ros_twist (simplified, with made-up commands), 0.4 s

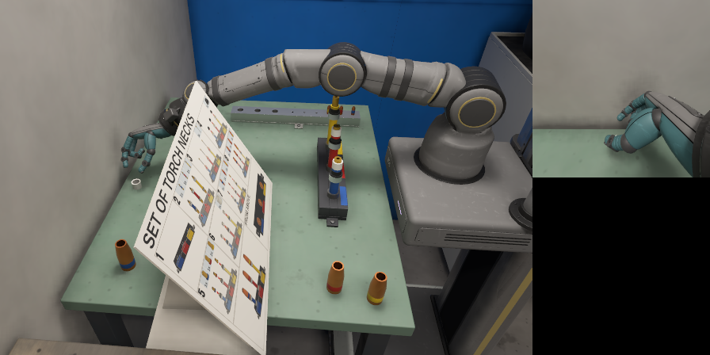R 766 56 61, 24 66 -71, 94 -34 0, 19, tips 13 17 104, 13 61 105, 5 37 63. Base. Camera 403 746 627, 7 -76 -64, -100 -9 0

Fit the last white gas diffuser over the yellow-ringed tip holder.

twist: {linear: {x: 0.001, y: 0.000, z: -0.031}, angular: {x: 0.00, y: 0.00, z: 0.00}}
gripper: {position: 0.019}
thumb: {thumb_x: 0.000, thumb_y: 0.000, thumb_z: 0.000}
index: {index_x: 0.000, index_y: 0.000, index_z: 0.000}
middle: {middle_x: 0.000, middle_y: 0.000, middle_z: 0.000}
cmd_vel: {linear: {x: 0.000, y: 0.000}, angular: {z: 0.000}}
